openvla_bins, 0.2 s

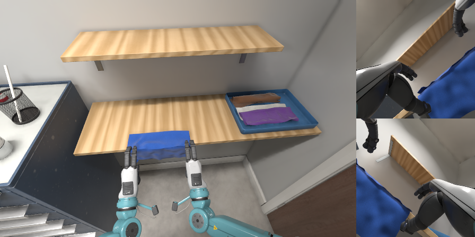R 40 134 628, -9 -47 88, -3 -88 -47, 78, tips 15 1 124, 21 93 125, 4 93 125. L -163 153 611, -10 -47 88, 4 88 48, 77, tips 15 -1 124, 21 -93 126, 4 -93 125. Base. Camera 562, 0 -67 -74

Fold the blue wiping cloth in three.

127 118 117 100 130 125 207 128 128 128 128 128 128 128 128 128 128 117 117 101 130 126 206 128 128 128 128 128 128 128 128 128 128 128 128
